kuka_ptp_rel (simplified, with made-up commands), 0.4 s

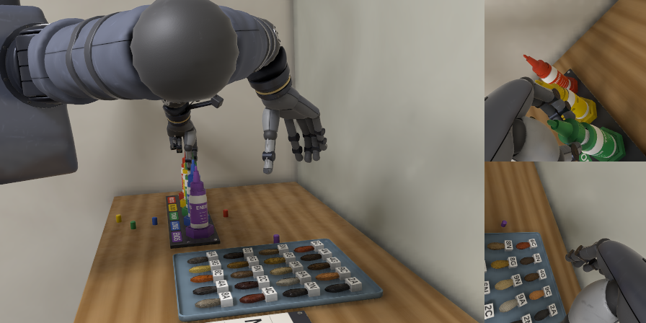R joints 91 94 -87 136 -105 60 -150, 406 -315 237, 0 0 -100, 96 30 0, 96, tips 15 -12 123, 21 106 124, 4 106 125, -13 107 122, -28 104 102. L joints 103 34 -119 109 64 -90 130, 533 208 151, 0 0 -100, -61 -79 0, 23, tips 15 -27 124, 24 -66 125, 6 -64 125, -10 -43 56, -22 -42 51. Torso joints 763. Base. Camera -173 -949 395, 60 78 -18, 79 -61 -5

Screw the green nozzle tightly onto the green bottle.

L: PTP_REL {A1 -1.21, A2 -0.31, A3 -0.33, A4 -0.50, A5 -1.03, A6 0.53, A7 0.56}
L: GRIP(7.4)
